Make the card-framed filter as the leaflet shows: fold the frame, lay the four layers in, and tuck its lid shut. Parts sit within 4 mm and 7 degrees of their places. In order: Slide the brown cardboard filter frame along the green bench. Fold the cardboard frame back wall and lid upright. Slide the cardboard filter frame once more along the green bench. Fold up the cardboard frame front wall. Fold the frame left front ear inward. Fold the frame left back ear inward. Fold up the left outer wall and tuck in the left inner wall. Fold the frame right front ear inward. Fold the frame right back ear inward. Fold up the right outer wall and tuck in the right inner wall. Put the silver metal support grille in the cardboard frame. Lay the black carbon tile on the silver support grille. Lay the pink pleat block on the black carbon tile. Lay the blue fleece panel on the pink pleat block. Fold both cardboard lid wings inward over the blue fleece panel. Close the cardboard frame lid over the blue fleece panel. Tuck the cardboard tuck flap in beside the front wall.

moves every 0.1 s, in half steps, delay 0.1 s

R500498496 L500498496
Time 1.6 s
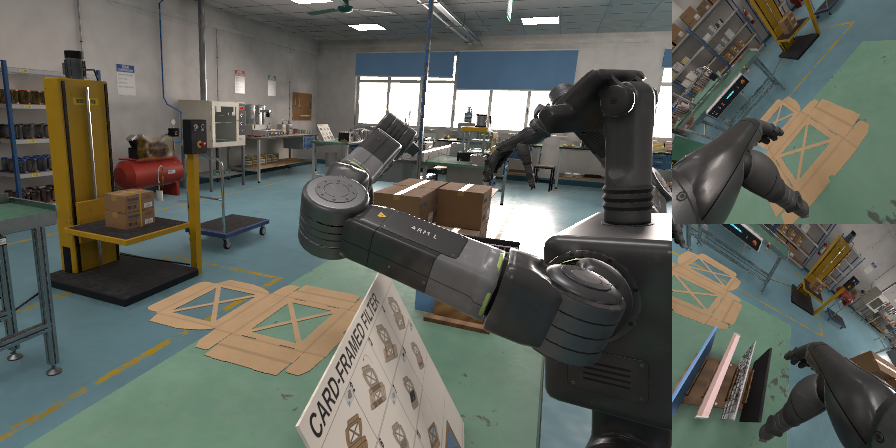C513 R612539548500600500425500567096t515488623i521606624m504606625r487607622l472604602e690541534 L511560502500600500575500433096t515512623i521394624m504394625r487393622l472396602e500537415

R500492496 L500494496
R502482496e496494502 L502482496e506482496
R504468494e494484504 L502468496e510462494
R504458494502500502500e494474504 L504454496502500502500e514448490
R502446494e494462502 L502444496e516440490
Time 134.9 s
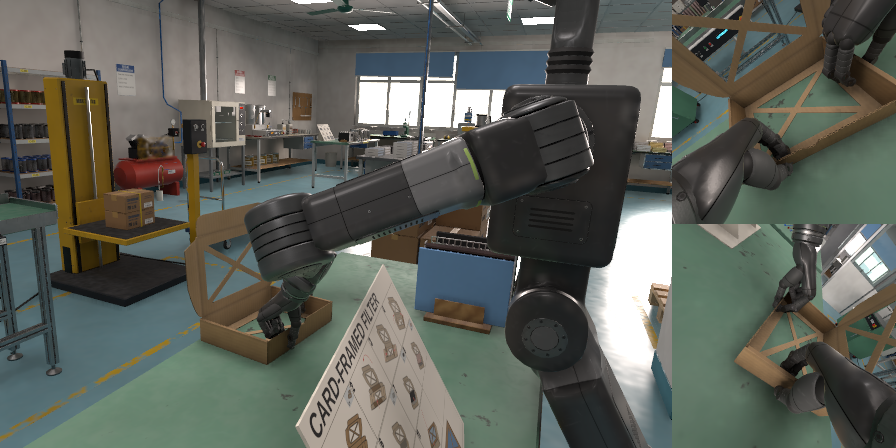C513 R485621529499600500449500414009t515540623i523564623m506564623r490543555l478542551e564541557 L479621482519598503587484454000t513461624i521451624m507450623r490457556l478459551e486540396

Rt500501499i500502500
Rt500502499i500499500m500499500
Rt500503499i500497500m500497500r500500501
Ri500496500m500496500
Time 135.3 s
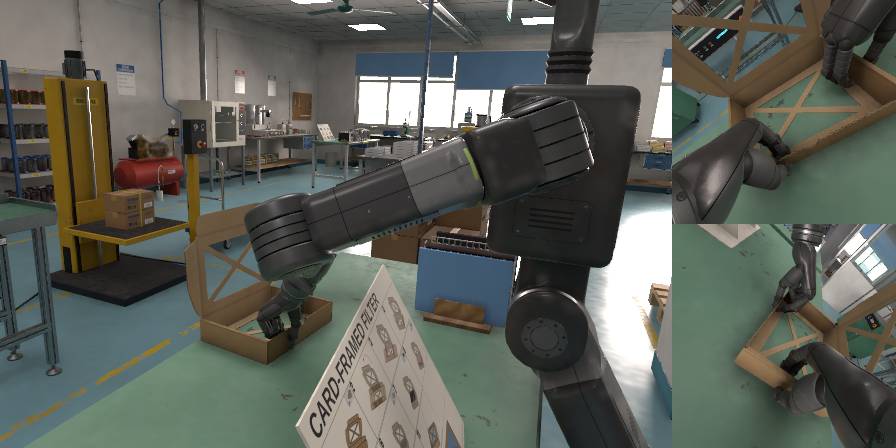C513 R485621529499600500449499414011t515539623i523564623m506564623r490543555l478542551e564541557 L479621482519598503587484454000t513461624i521451624m507450623r490457556l478459551e486540396

Rt500504498i500496500r500499502
Ri500496500m500499500
Rt501505498
hold
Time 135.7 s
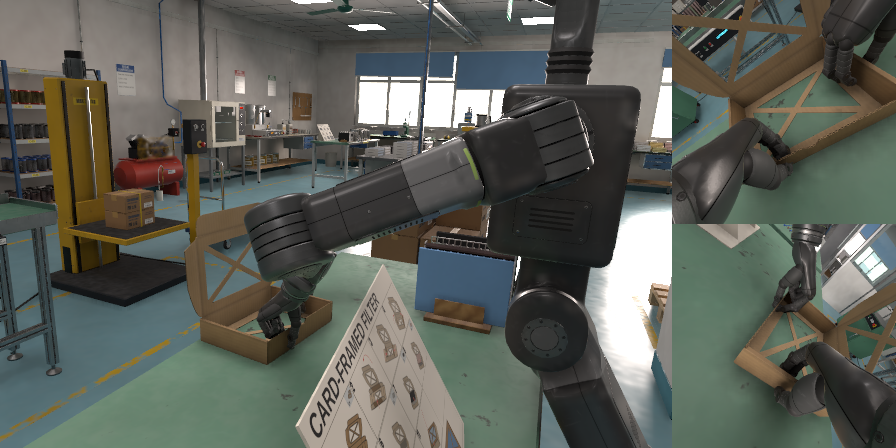C513 R485621529499600500448499414007t515539622i523559623m506561623r490542556l478542551e564541557 L479621482519598503587484454000t513461624i521451624m507450623r490457556l478459551e486540396

Rt501506499
hold
Rt500506498r500500502
Rt500506498
Rt500507498r500501501
Rt501507498
hold
Rt501507497
hold
hold
Rr499499501
Rt501508497
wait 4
Rt501509497
Rr500500502
Rr501500502
hold
Rt501509496
hold
Ri500500499
Rr500499501
Rt501510496
Rr499499501
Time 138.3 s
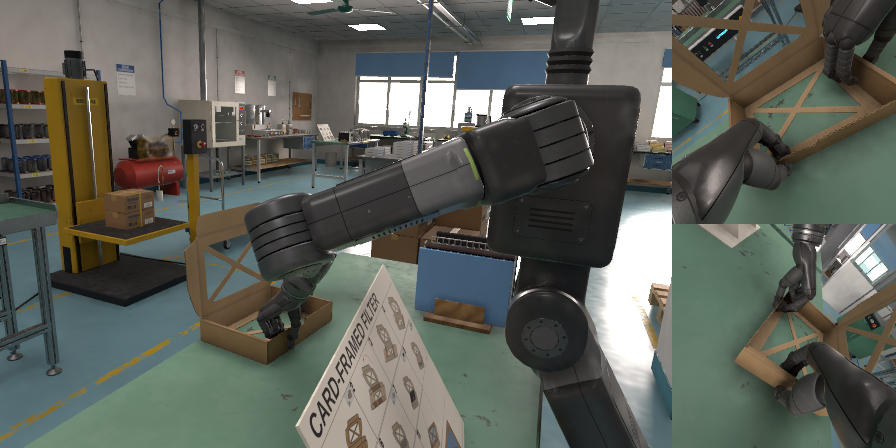C513 R485621530499600500449500414006t515540622i523560622m506561623r490542556l478542551e564541557 L479621482519598503587484454000t513461624i521451624m507450623r490457556l478459551e486540396

R500502498t500501499i500504502m500503501r499500505l500499501
R500496498t500495500i500505502m500504502r499498506l501498505
R500486498t500492501i501505502m500504502r500498511l500498504
R498474498t500490501i501504501m500503501r500499509l501498504e500478510
R500442500t500491502r500500505l501498503e504460522
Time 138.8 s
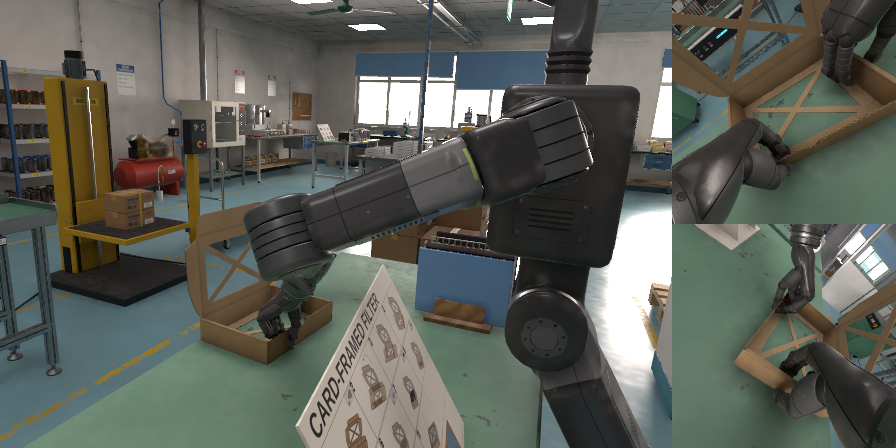C513 R485619529500600500449500414016t515534623i524565625m506566625r490540565l478540555e564541557 L479621482519598503587484454000t513461624i521451624m507450623r490457556l478459551e486540396

R502412498500502500500r500500501e514444534
R514394498500510500500t500497501r500500499l500500502
R528390494500516498500
R542390492500524498500
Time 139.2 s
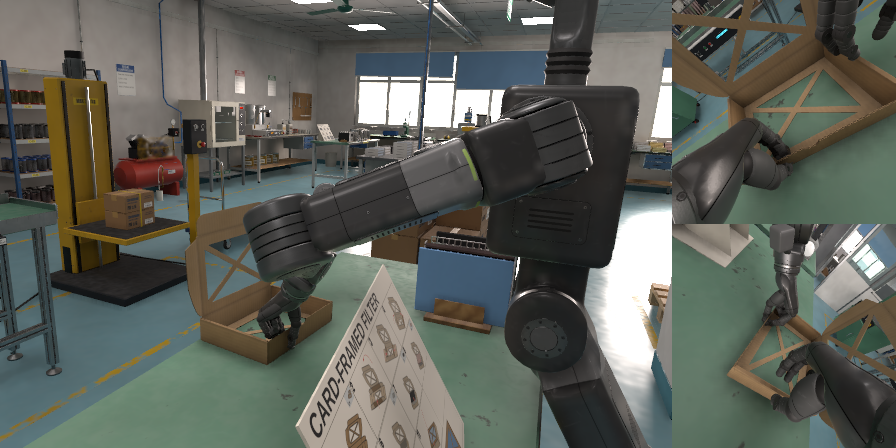C513 R488600529500600500444500417025t515527624i524567625m506567625r490540567l479538558e570528566 L479621482519598503587484454000t513461624i521451624m507450623r490457556l478459551e486540395

R550390490500526498500l500501501e562426544
R556396492500526500500e566430538 L506518492
R560404496498524500500e570436532 L504512494
R566418502498520498500 L504506494
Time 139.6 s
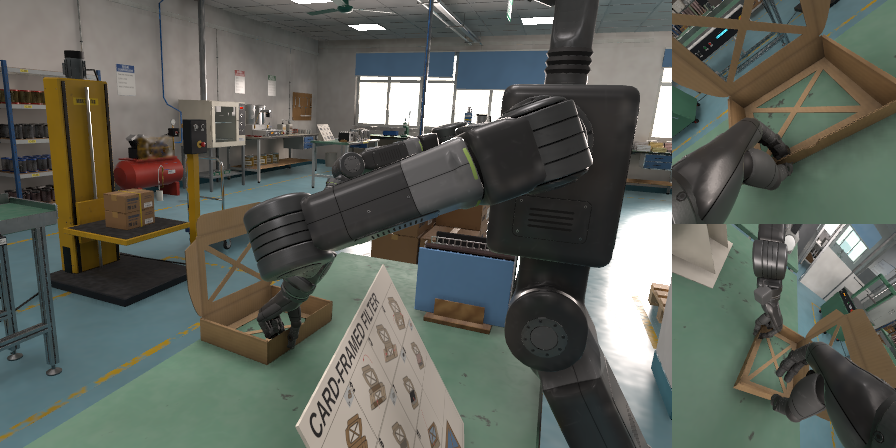C513 R498580528500600500430500428025t515527624i524567625m506567625r490540567l478539559e583514574 L479621482520598502587484454000t513461624i521451624m507449623r490457556l478459551e486540395

R574430510500512498500 L508500494
R586444518 L518500494
R594458524 L532500494
R604474532498494498500 L538500496
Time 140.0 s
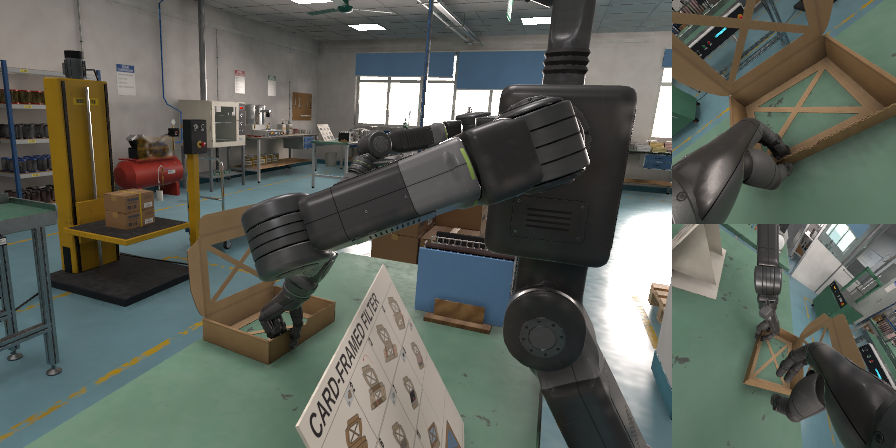C513 R511569530500600501427501432025t515527624i524567625m506567625r490540567l478539559e596509577 L481621481520598502587483454000t514461623i522450624m507449623r490457556l478459551e486540395

R608486538498488498500 L540500496500498500500e502504506
R612494544500484500500 L538500498
R612496544500482500500 L540500498
R614496544500482498500 L538500498498498500500
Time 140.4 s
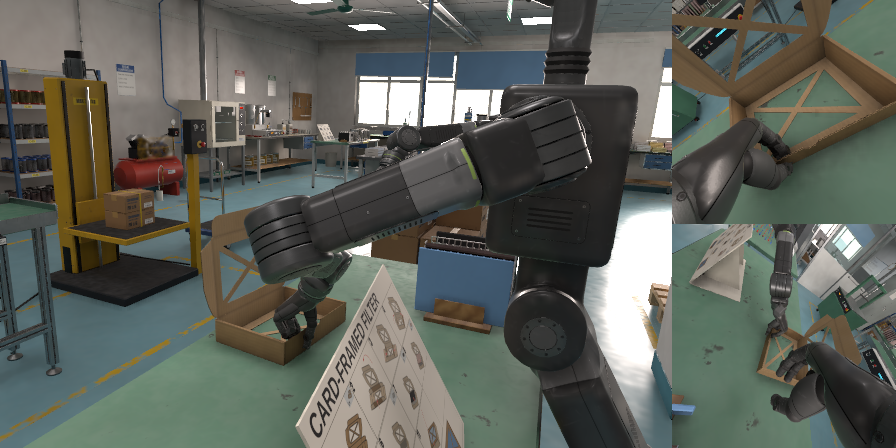C513 R532567538500600500432500427025t515527624i524567625m506567625r490540567l478539559e618509577 L488621481520598502588484455000t514460623i522450624m507449623r490457556l478459551e486541396

R612494544500482498500 L540500498
R612496544500484498500 L538500498
R612496544500484498500 L536500498
R612496546500484498500e592502454 L524500496
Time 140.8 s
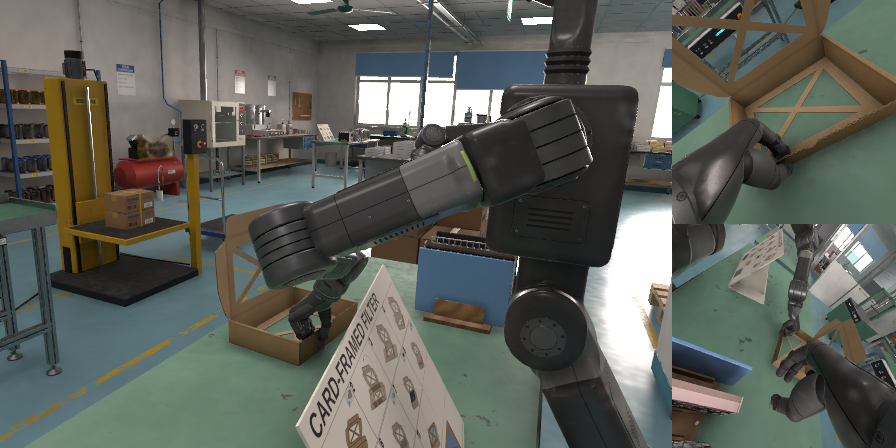C513 R557566548500600500441500419025t515527624i524567625m506567625r490540567l478539559e644509570 L496621481519598502588483456000t514460623i522450624m507449623r490457556l478459551e488544397

R614496546500482498500e586506450
R612496548500482500500e578506448 Le500498502
R610496546500482498500e568502450
R608498546500484498500e560500450
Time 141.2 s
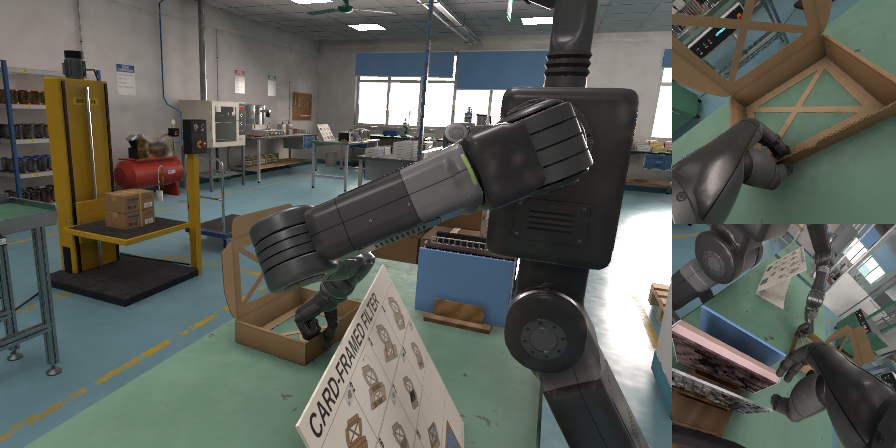C513 R576565556500600500449500414025t515527624i524567625m506567625r490540567l478539559e657510562 L498621481519598502588483456000t514460623i522450624m507449623r490457556l478459551e487544397

R604506544500484498500e548502456
R582530536500488498500
R554554524500492498500
R526546512500496498500
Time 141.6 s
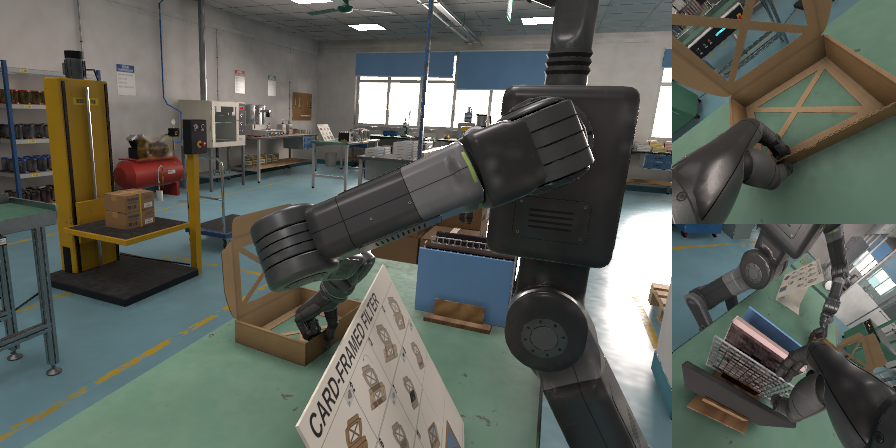C513 R595570564500600500457500410025t515527624i524567625m506567625r490540567l478539559e668509553 L498621481519598502588483456000t514460623i522450624m507449623r490457556l478459551e488544397

hold
hold
R498498498
hold
hold
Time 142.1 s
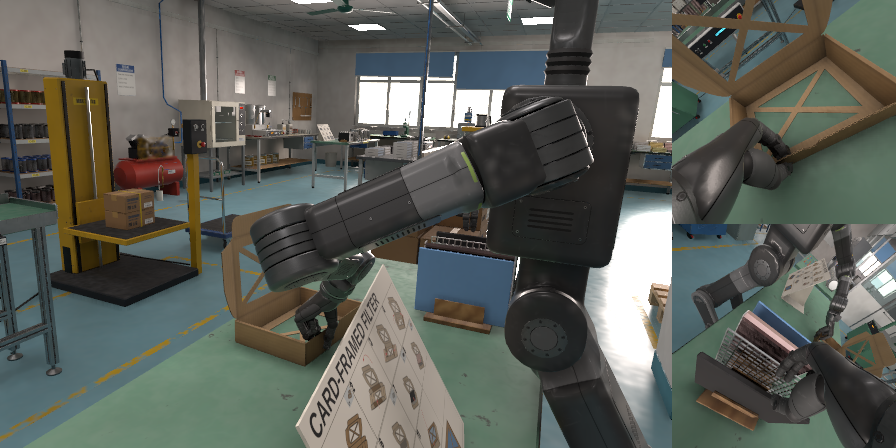C513 R596573565501600500458500409025t515527624i524567625m506567625r490540567l478539559e668509553 L498621481519598502588483456000t514461623i522450624m507449623r490457556l478459551e488544397

hold
L498502498
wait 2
B499504500
B496515500
B492528500
L496502488 B491534500
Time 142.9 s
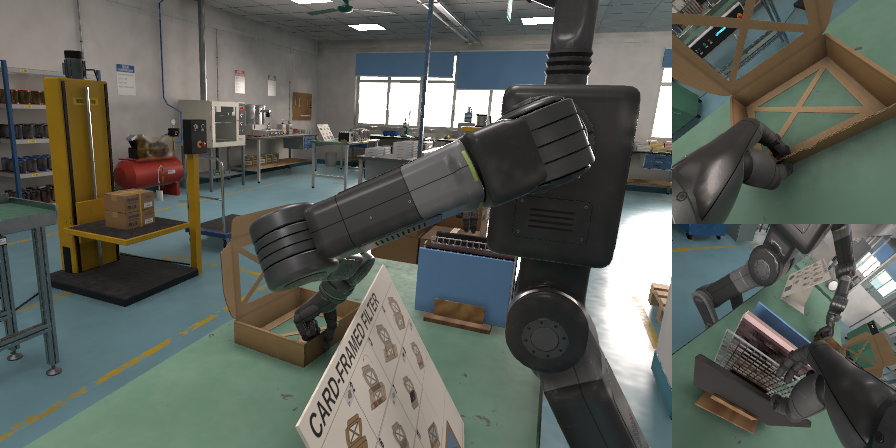C513 R595574561501600500458500409025t515527624i524567625m506567625r490540567l478539559e667509547 L497621477519598501588483456000t514460623i522450624m507449623r490457556l478459551e487544391

B492529500
Lt507464481m497515491 B496515500
hold
R502510522
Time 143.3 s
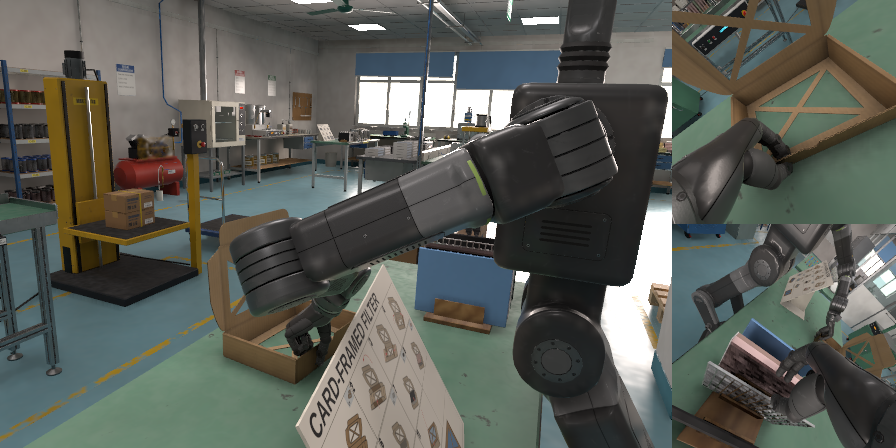C513 R594572549501600501458501409025t515527624i524567625m506567625r490540567l478539559e665509539 L495621465520598502588484455000t514460624i522450624m507449623r490457556l478459551e485544383

hold
hold
hold
hold
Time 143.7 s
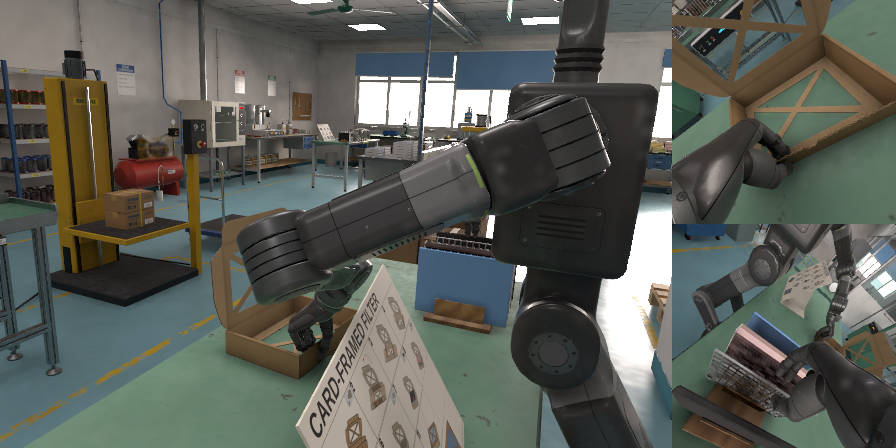C513 R594573553501600500458500409025t515527624i524567625m506567625r490540567l478539559e665509540 L496621469519598501588483456000t514460624i522450624m507449623r490457556l478459551e485544384

hold
hold
hold
hold
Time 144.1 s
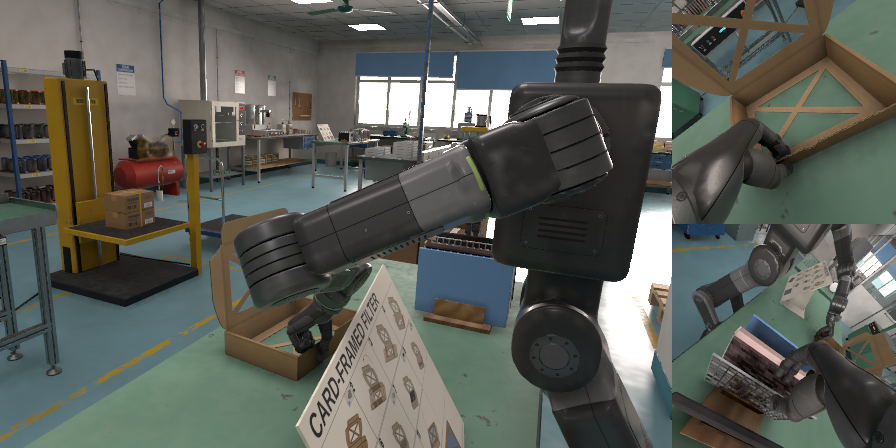C513 R594573551501600500458500409025t515527624i524567625m506567625r490540567l478539559e665509539 L495621467519598502588483456000t513460624i522450624m507449623r490457556l478459551e485544384

L498500498
hold
hold
hold
R500514498 Lt505469485i498513493m498514492
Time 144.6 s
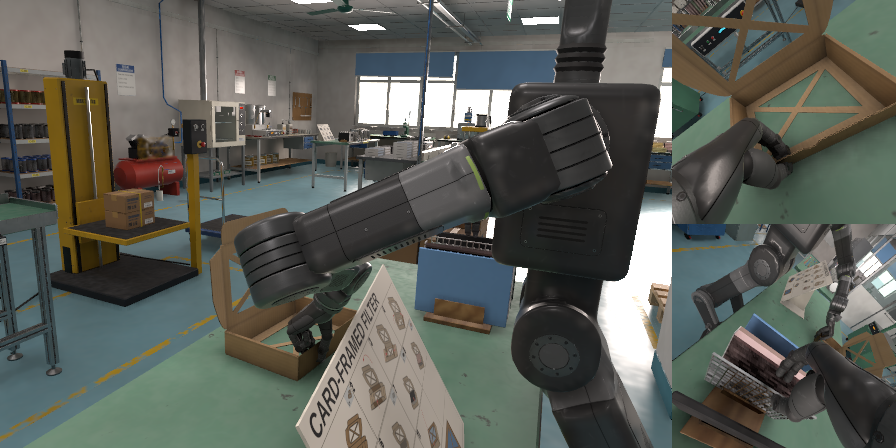C513 R594573552501600500458500409025t515527624i524567625m506567625r490540567l478539559e665509539 L495621468519598502588483456000t514460624i522450624m507449624r490457556l478459551e485544383

R500530498 L498498498t502486495i499506498m499506497
R502540498500498500500 Lt500501500i500499500m501500500
R502540500 Li500499500m501499500
R502538500 Lt500501500i500498500m500498500
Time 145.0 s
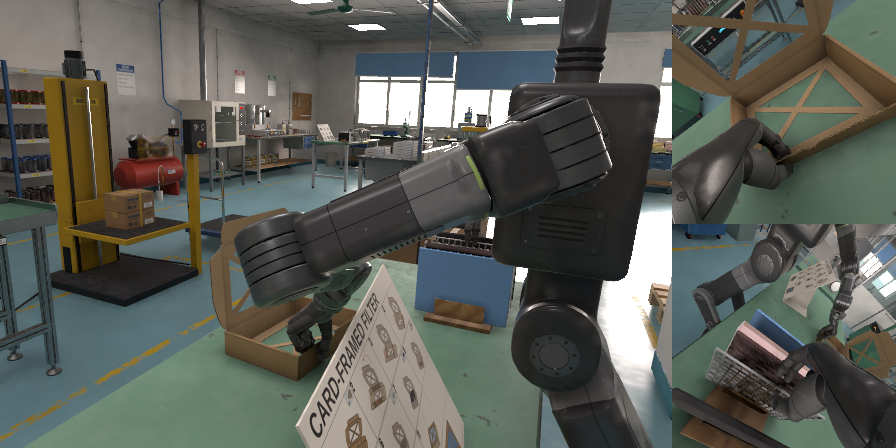C513 R594580552501600500459500409025t515527624i524567625m506567625r490540567l478539559e664509540 L495621467519598501588483456000t513463624i522449624m507448624r490457556l478459551e485544383

R500536498500498500500t500503500i500499500m500498500 L498492498t500501500i500498500m500498500
R500524498t500505500i500496500m500496500 L500466498t500503500i500495500m500495500
R500504498 L498438498t501510500i501489501m500489501r500500503l501502502
R500466498t500504500i500496500m500496500 L494424496500504500500t501512500i501485501m499486501r500502506l501502505
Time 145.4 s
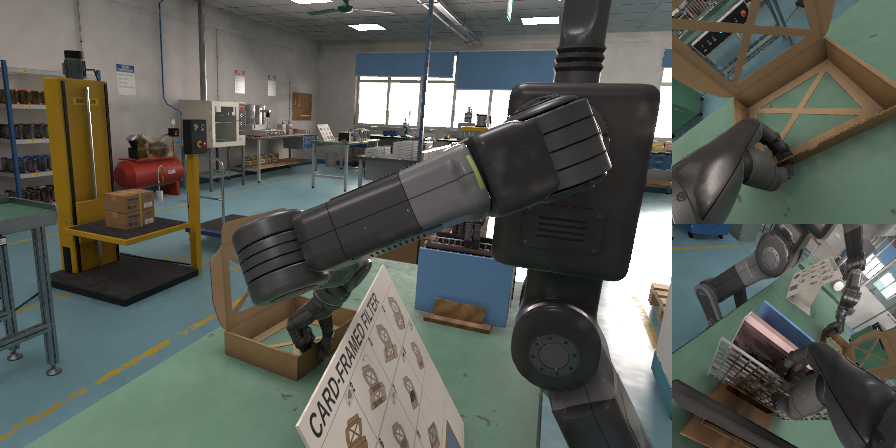C513 R595585552501600500459500409019t515530624i524565625m506564625r490540567l478539559e663509542 L495617467520598501588483456006t513465624i522445624m507444624r490457556l478459551e485543383

R498432498t500504500i500496500m500496500 L488430488498510500500t501509500i502488501r500501504l500501504e482452486
R492412502t500504500i500496500m500496500e514506488 L478446478496518500500t501504500r500502505l500500503
R482404504t500504500i500496500m500496500 L468462468494526500500l500500502
R472400510500500500500t500504500i500496500m500496500 L460478460494534500500r500502504
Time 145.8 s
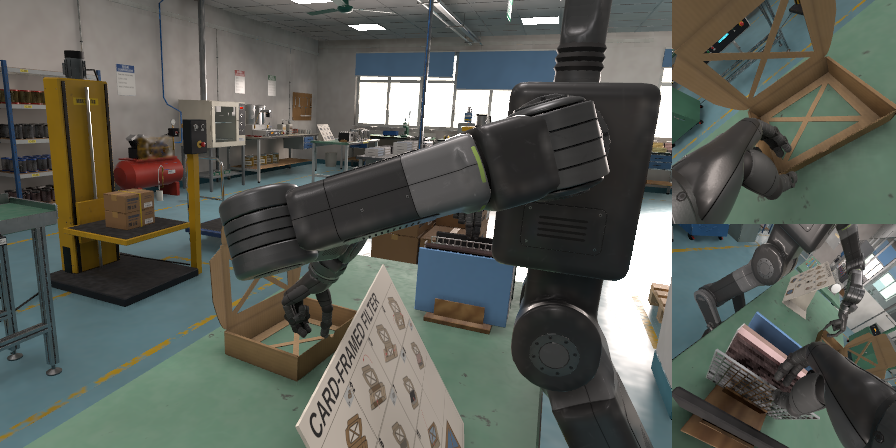C513 R593570552500600500459500409009t515535624i524559625m506559625r490540567l478539559e665509540 L492604464519598497583482447029t515475624i524431626m506431625r490459563l478461556e481533377

R462396514t500504500i500496500m500496500 L454484456494540500500r500500502l500500502
R454396518t500504500i500496500m500496500 L452490454492542500500r500500502
R450398516t500504500i500496500m500496500 L452490454492542500500l501500502
R446406508500496500500t499504500i500495500m500496500 L454490456492542500500e498458462
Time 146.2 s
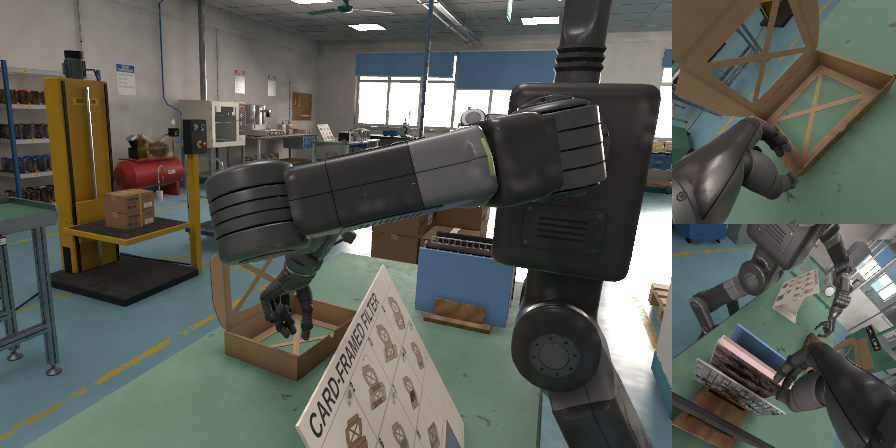C513 R586551555500600500460500409000t516540624i524554625m506554625r490540567l478539559e659509545 L483602455517598487566479428029t515476624i524431626m506431625r490460566l478461558e480525368

R442418494502492500500t500504499i499498500m500499500r500500499 L454490456494542500500e500460464
R436436476506486500500t501516494i498493497m500493497r500500498l501500499 L456490460498542500500e502466466
R432456458508480500500t503528486i496487494m499487493r500500497l501500497 L458492462500540500500t500503500i500497500m500497500
R426474438510474500500t504530484i496485493m499485492r500500497 L460492468504540500500
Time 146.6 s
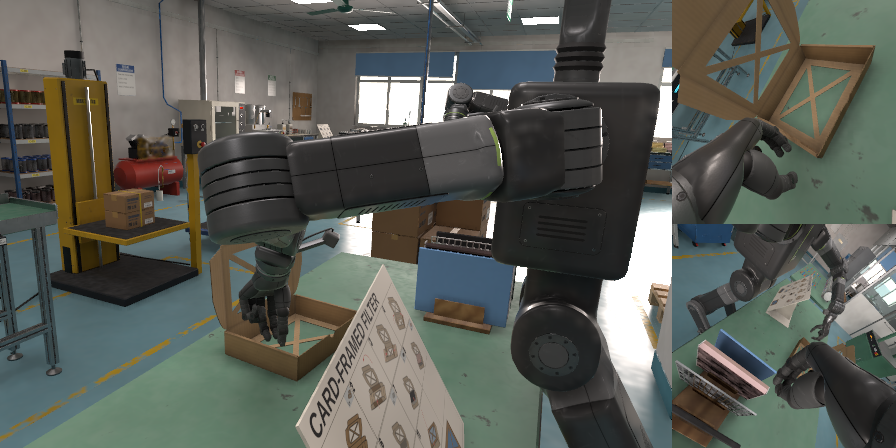C513 R574538552500600503468503405000t515545623i523551625m506551624r490540565l479539558e648508553 L475600447512597481543478413031t515476624i524430626m506430625r490460566l479461559e480519361

R424488426512470502500t503521490i497489495m499490494r500500497l501500497 L464492472508540500500
R422500416514468502500t502511495i499493497m500496497r500500497l501501498 L464492478512540498500
R424506412514466502500t501502499i501498500m500500499r500500497l500500498 L466492482514540498500
R424508410514466502500t500499500i501500500m499501501r500500497l500500498 L468494486516540498500
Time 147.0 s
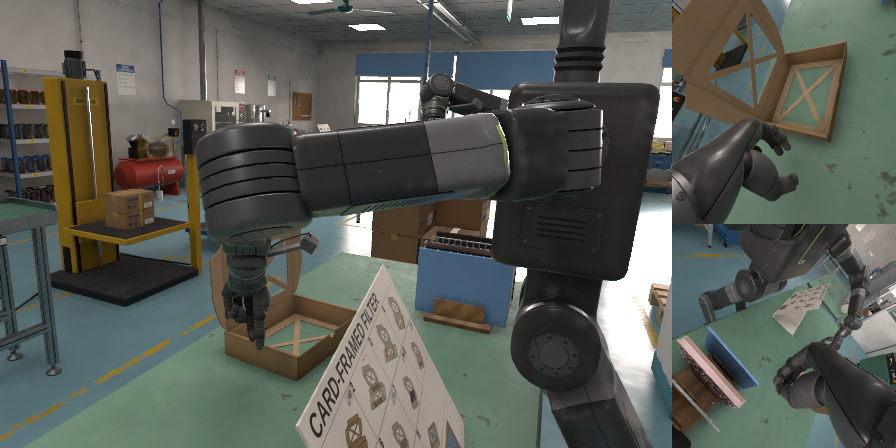C513 R561537540498599511485511402000t515546623i523552625m506551624r490540562l479540555e637507558 L468599443509598484522482404035t515478624i524428626m506428625r490460566l479461559e481517357

R426508410512464502500r500501497l500500498e388488526 L470494486518540498500
R426508410514464502500t500500499r500501499l500501499e376484520 L470494488520538498500
R428508412514466502500r500502500l500501500e376482512 L472494488520538496500
R430508414514466502500l500500501 L472494488520538496500
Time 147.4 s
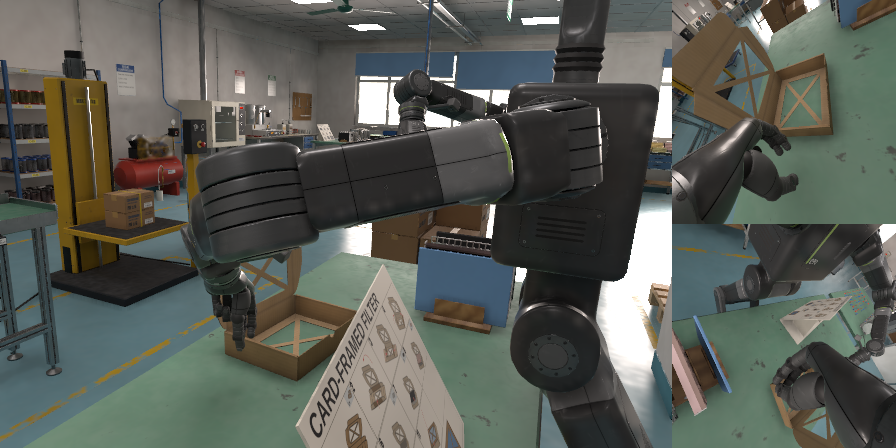C513 R546539523494598519509520402000t515544623i524553625m505552625r490540559l478540553e615505564 L462598441507600494497494400035t515478624i524428626m506428625r490460566l479461559e483521354

R432508414512464502500r500501501 L472494488520540496500
R434512416514466502500 L472496490518540498500
R436514420514466502500t500502500i499499500l501500501 L474494492518536498500
R438518424516466504500e380484462 L484494494512524500500
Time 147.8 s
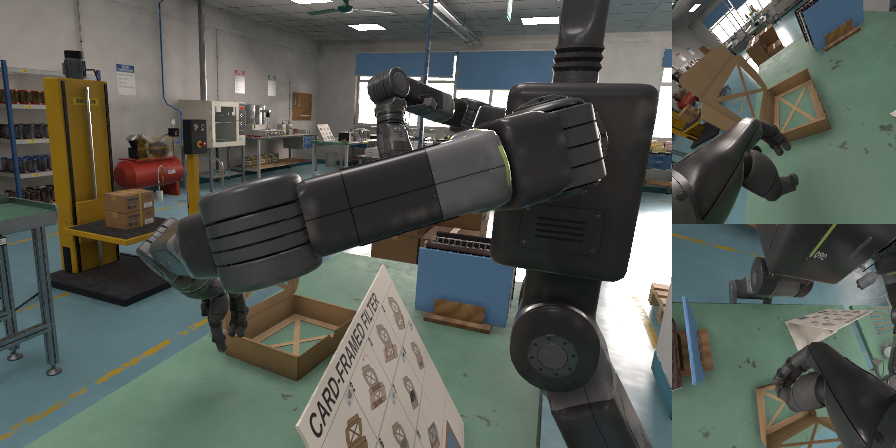C513 R532541507488596526530529409000t515543623i524552625m505552625r490542560l478540554e589502562 L456597440510599504471507405035t515478624i524428626m506428625r490460566l479461559e484527355

R442524430516468508500m500499499 L494496496506512500500
R446532438516470510500t500503500i499498499m501499499
R452542442518470512500
R454550450520472516500t500502500
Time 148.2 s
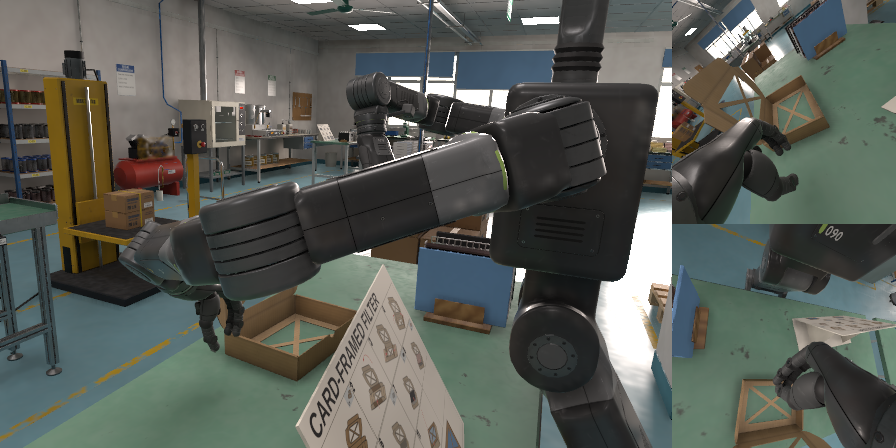C513 R520547494478592533547540422000t515544624i523552625m506552625r490542560l479540555e567500554 L455597439511599508463511408035t515478624i524428626m506428625r490460566l479461559e484530357

R458558458520474518500t500502499
R460568466522474520500
R464578472524476524500e452520462
R464584478524476526500e458522466
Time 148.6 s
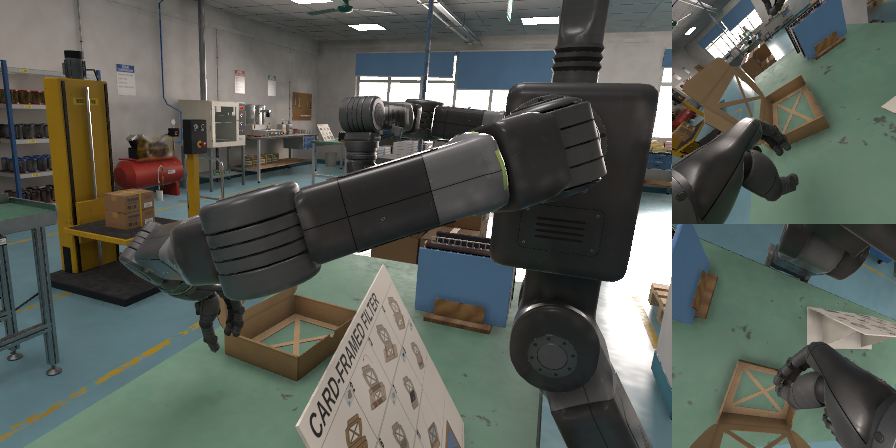C513 R510561485458581542554559440000t515544623i523552625m506552625r490542560l479540555e552504544 L455597439510599508463511408035t515478624i524428626m506428625r490460566l479461559e484530357

R466588482522476526500
R464590488522476526500
R464594490524476526500
R462596494524478526500
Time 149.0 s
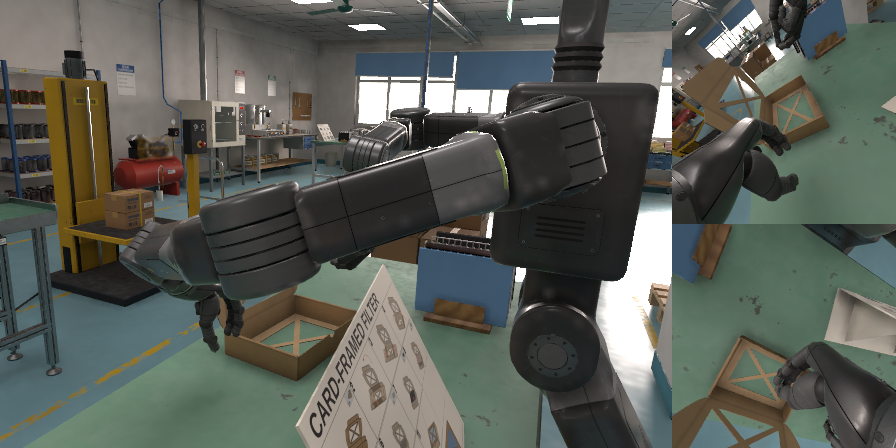C513 R502575483441567545552574457000t515544623i523552625m506552625r490542560l479540555e546509539 L455597439510599508463511408035t515478624i524428626m506428625r490460566l479461559e484530357

R464590496522478524500
R476560500514486516500
R492526502
hold
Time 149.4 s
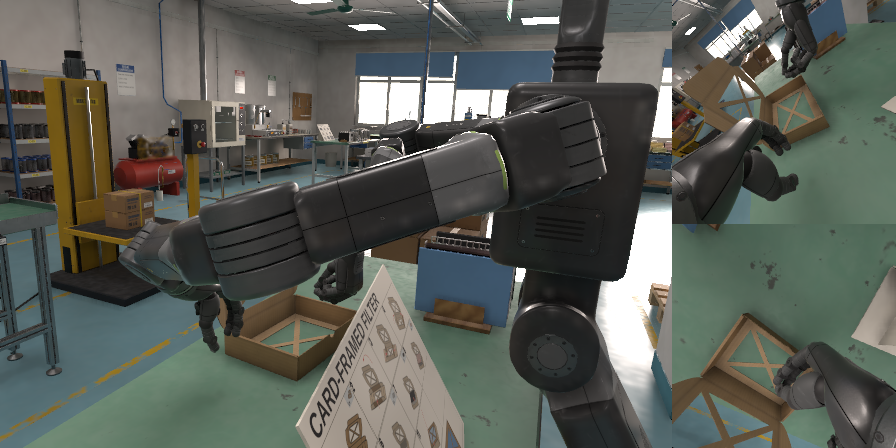C513 R495590481428553545545585473000t515544623i523552625m506552625r490542560l479540555e541517532 L455597439510599508463511408035t515478624i524428626m506428625r490460566l479461559e484530357

hold
hold
hold
hold
hold
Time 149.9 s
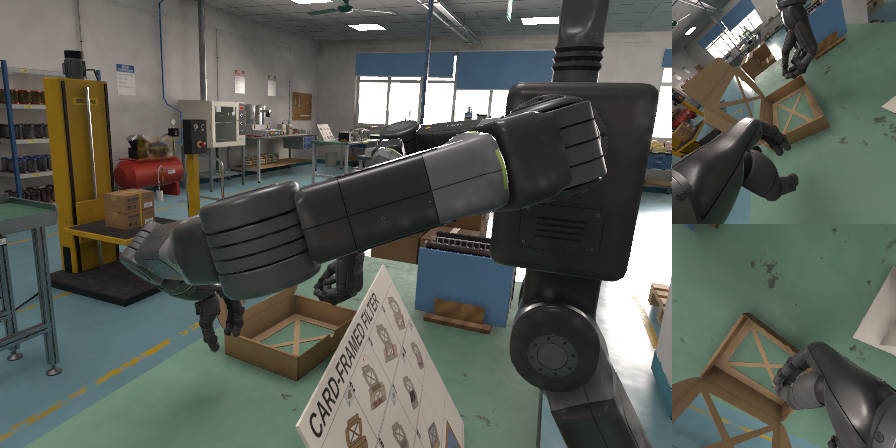C513 R496590482428553545545585472000t515544623i523552625m506552625r490542560l479540555e541518532 L455597439510599508463511408035t515478624i524428626m506428625r490460566l479461559e484530357

R504496502 L504498502
R506496502 L506496502
hold
R504498502
hold
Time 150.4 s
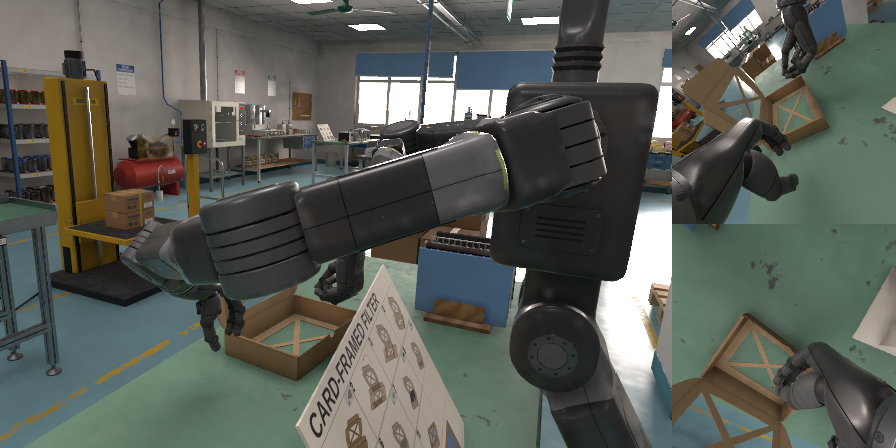C513 R496590482428553545545585472000t515544623i523552625m506552625r490542560l479540555e542518532 L455597439510599508463511408035t515478624i524428626m506428625r490460566l479461559e484530357

hold
R524486504492508492500
R546474508482518482500t500497500i500502500m500503500r500499501l500500501
R558464512476524478500t499489501i501510501m500511501r500498503l500500502
R560464514476524476500t500484501i502514500m500515501r500498504
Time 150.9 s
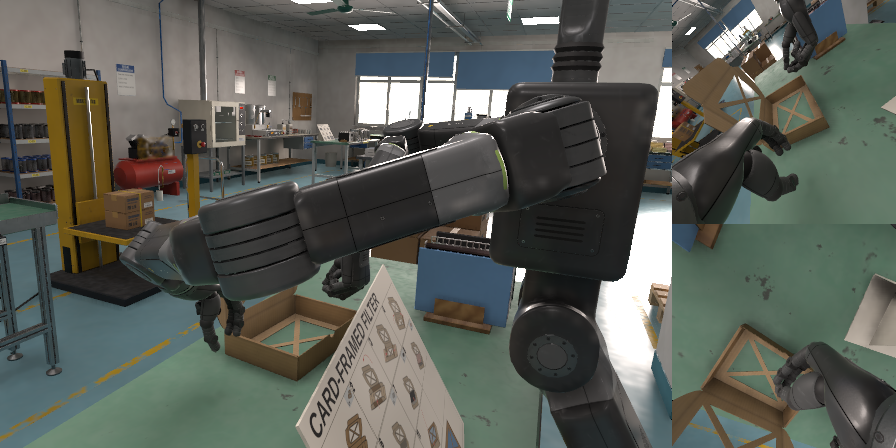C513 R503586483438564545550577460000t515540624i524555625m506556625r490541562l479540556e545516537 L455597439510599508463511408035t515478624i524428626m506428625r490460566l479461559e484530357

R560464514476524476500t500486501i500512500l500500502
R558466512476526476500m500506500r500500502
R560466516476526476500r500500502l500500502
R560468520478526478500
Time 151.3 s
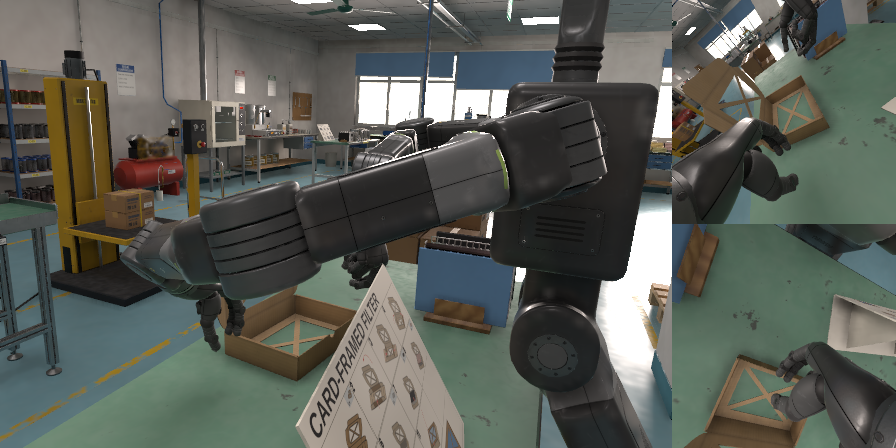C513 R513581485454578543552563443025t515527625i524567625m506567626r490540565l479540558e551515543 L455597439510599508463511408035t515478624i524428626m506428625r490460566l479461559e484530357

R564470528478526480500r500501501
R568474536478528482500l500499501e576488552
R572476546478530486500e594492554
R576478552480530490500e610494554
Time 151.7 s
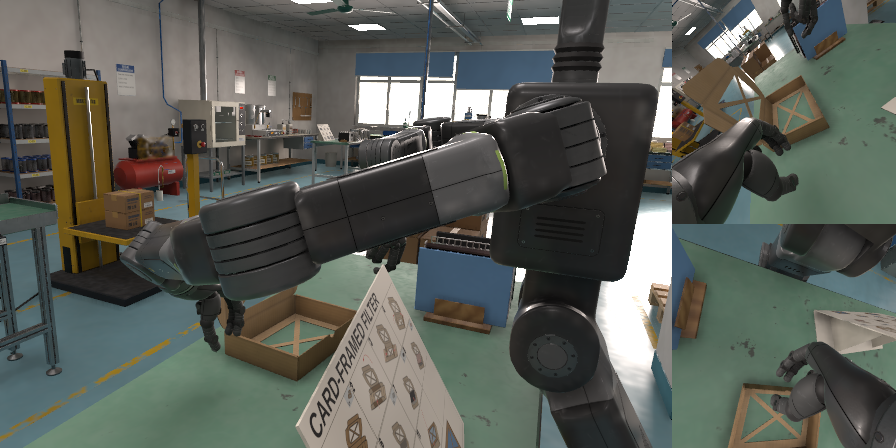C513 R526576491472589537548546425026t515526625i524567625m506567626r490540566l478539559e563514552 L455597439510599508463511408035t515478624i524428626m506428625r490460566l479461559e484530357

R580480560480532492500e630500550
R582484568482534494500e646496544
R584484576482536496500e664490532
R586486580484536496500
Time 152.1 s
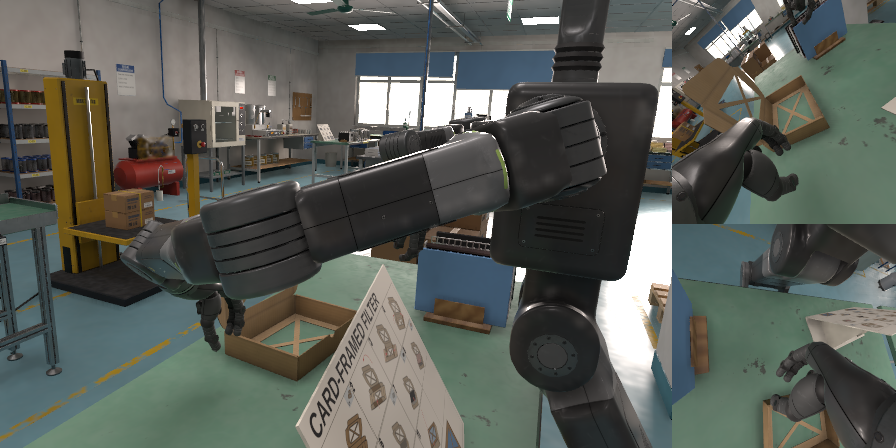C513 R544573504485595529529532410026t515526625i524567625m506567626r490540566l478539560e596512564 L455597439510599508463511408035t515478624i524428626m506428625r490460566l479461559e484530357

R588484582484536498500
R588486582484536498500
R588486584484536498500
R588488584484536498500
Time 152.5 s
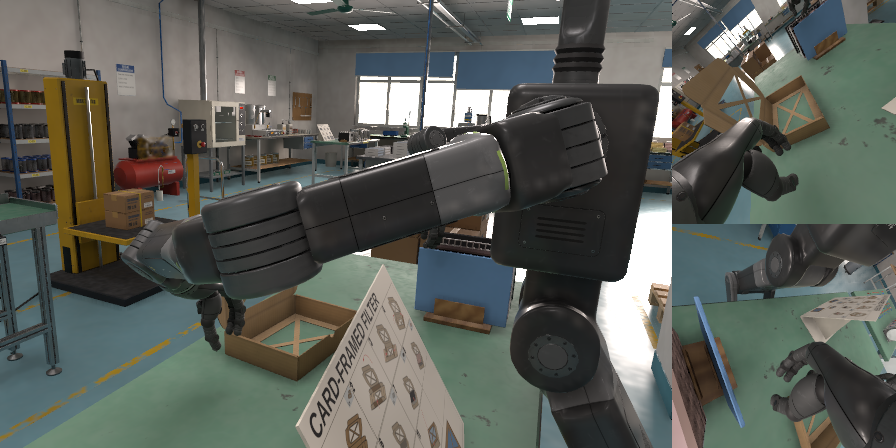C513 R559570518491597522509523403026t515526625i524567625m506567626r490540566l478539560e622511563 L455597440510599508463511408035t515478624i524428626m506428625r490460566l479461559e484530357

R588486582484536498500
R588486580484536496500
R586486582484536496500e598490436
R586488582484536498500e584494436
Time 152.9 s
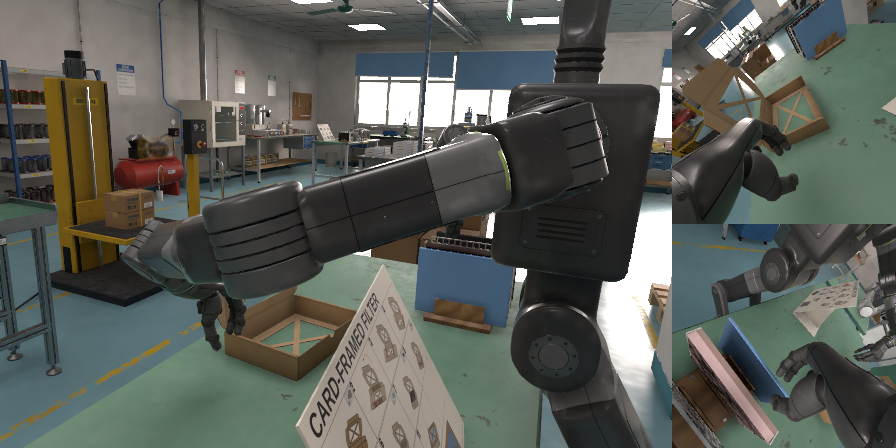C513 R578568536497599511483510402026t515526625i524567625m506567626r490540566l478539560e655507548 L455597440510599508463511408035t515478624i524428626m506428625r490460566l479461559e484530357

R582492578486534498500e566498444
R578502574486532498500
R558530556490524498500
R538554536494516498500
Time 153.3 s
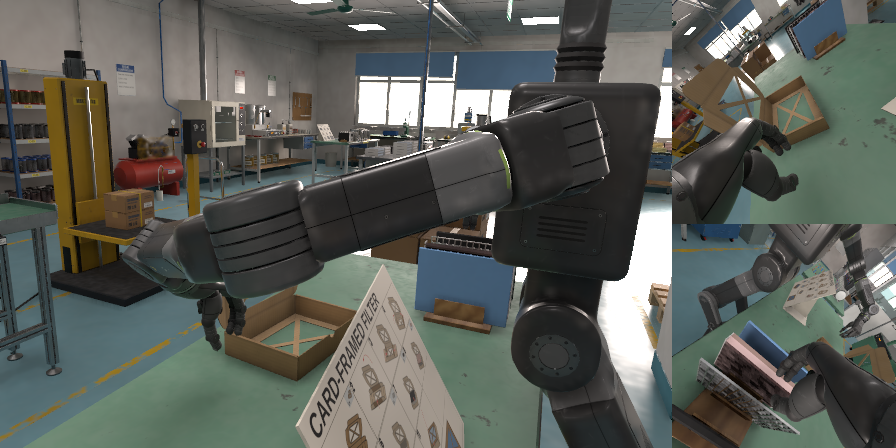C513 R592568549498600502464501407026t515526625i524567625m506567626r490540566l478539560e664506541 L456597440510599508463511408035t515478624i524428626m506428625r490460566l479461559e484530357

R516548516
R504522504500502498500
hold
hold
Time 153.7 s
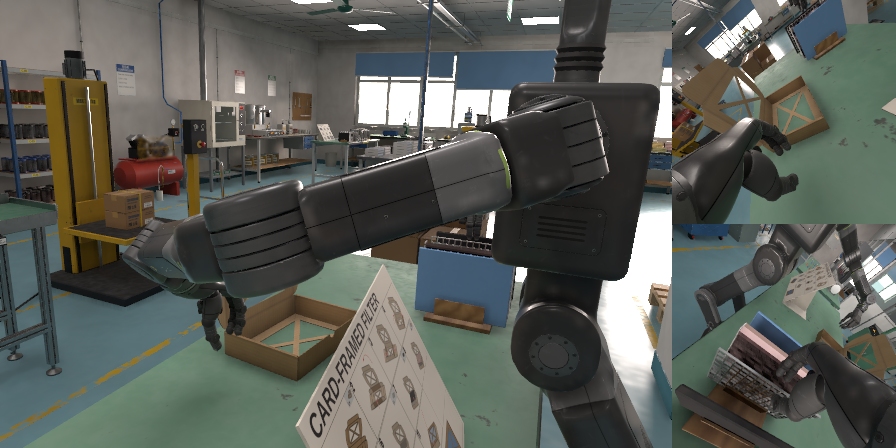C513 R595575552500600500460500408026t515526625i524567625m506567625r490540566l478539560e665506540 L455597440510599507463511408035t515478624i524428626m506428625r490460566l479461559e484530357

hold
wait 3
R498498498
R496496496
hold
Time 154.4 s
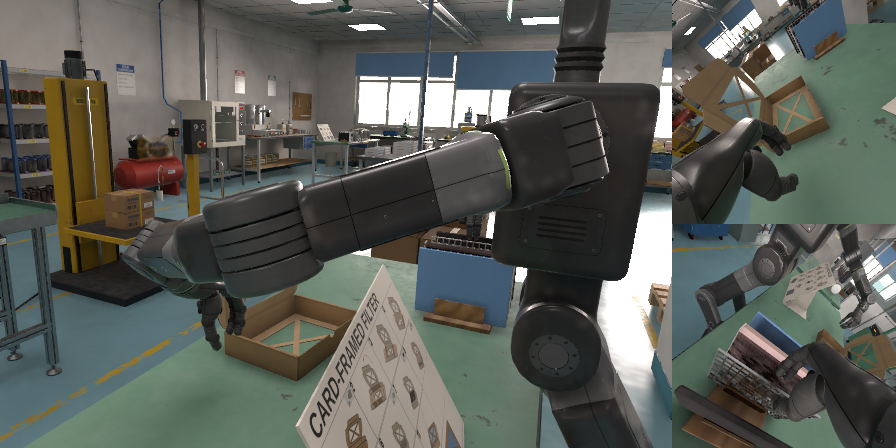C513 R595575552500600500460500408026t515526625i524567625m506567625r490540566l478539560e665506540 L456597440510599507463511408035t515478624i524428626m506428625r490460566l479461559e484530357

hold
hold
R498518498
R498538496500502500500
R498552496
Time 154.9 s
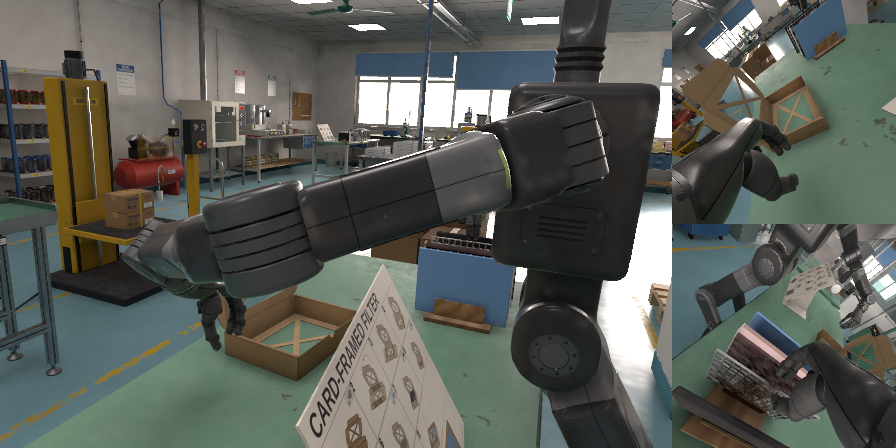C513 R594577552500600500460500409026t515526625i524567625m506567625r490540566l478539560e664506541 L456597440510599507463511408035t515478624i524428626m506428625r490460566l479461559e484530357

R498548496500504500500
R498532496
hold
R500500498500500500500
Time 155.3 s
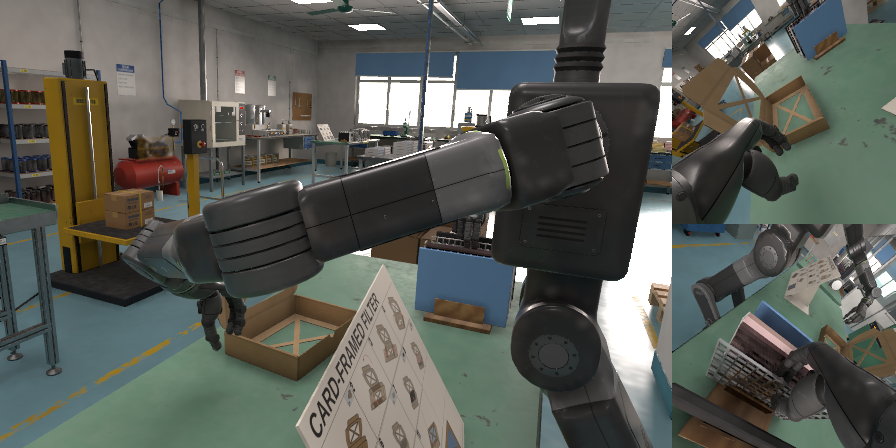C513 R594585551500600500458500409026t515526625i524567625m506567625r490540566l478539560e662506542 L455597440510599507463511408035t515478624i524428626m506428625r490460566l479461559e484530357

Rt500504500i500497500m500497500
Rt500506500i500495500m500495500
Ri500495500m500494500
Rt500505500i500494500m500494500
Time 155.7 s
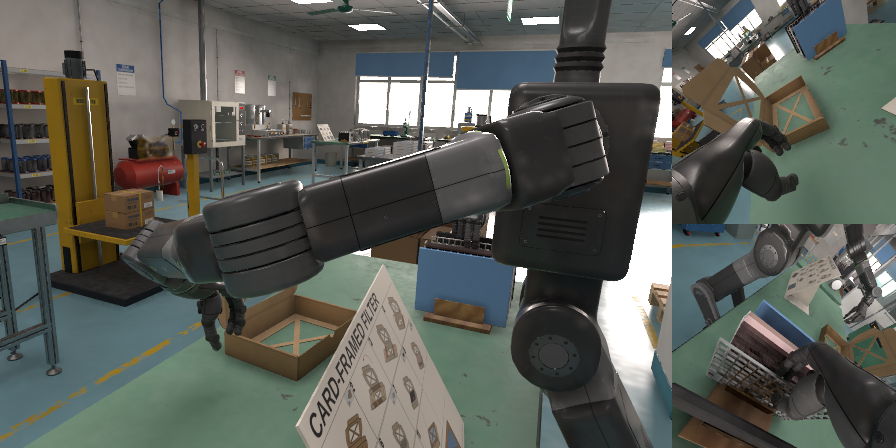C513 R594585551500600500458500409020t515529625i524565626m506565626r490540566l478539560e662506542 L456597440510599507463511408035t515478624i524428626m506428625r490460566l479461559e484530357

Rt500505500i500494500m500494500
Rt500505500i500494500m500494500
Rt500505500i500494500m500494500
Rt500505500i500494500m500494500
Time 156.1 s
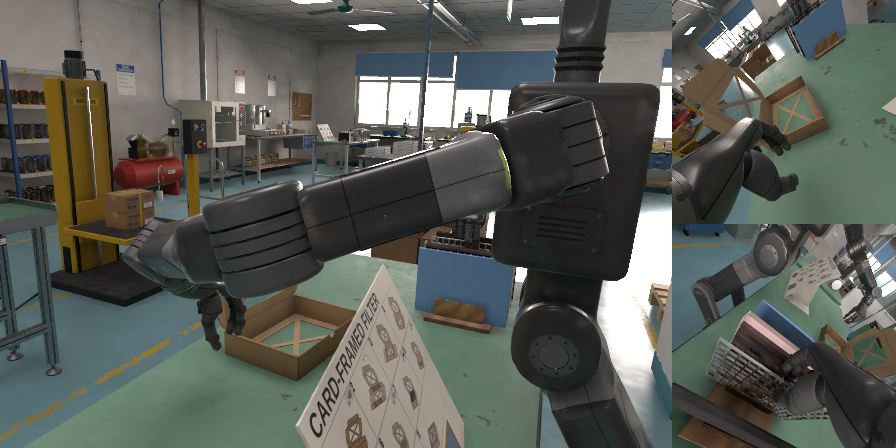C513 R594585551500600500458500409007t515536625i524558626m506557626r490540566l478539560e662506542 L455597440510599507463511408035t515478624i524428626m506428625r490460566l479461559e484530357

Rt500505500i500494500m500495500
Rt501508497i499496498m500496498
Rt502523490i497490495m499490494r500500497l501500498
Rt505536480i496484491m498484489
